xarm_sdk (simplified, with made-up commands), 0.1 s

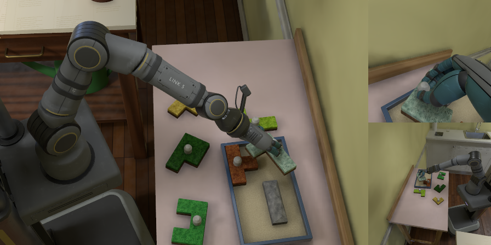R 551 -243 114, 58 6 -81, 18 -98 5, 14, tips 13 25 104, 18 53 106, 4 52 105. Base. Camera 64 -725 1215, 24 49 -84, 89 -45 -1
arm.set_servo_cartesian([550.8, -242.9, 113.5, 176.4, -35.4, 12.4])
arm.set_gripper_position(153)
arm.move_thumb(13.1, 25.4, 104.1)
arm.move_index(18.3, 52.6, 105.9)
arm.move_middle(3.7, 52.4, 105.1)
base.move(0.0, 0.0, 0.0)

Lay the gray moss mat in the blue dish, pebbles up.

arm.set_servo_cartesian([555.9, -290.3, 109.4, 175.0, -35.4, -3.8])
arm.set_gripper_position(0)
arm.move_thumb(15.0, 40.1, 99.3)
arm.move_index(17.2, 40.4, 101.9)
arm.move_middle(4.1, 48.5, 102.8)
base.move(-0.2, 0.0, 0.0)
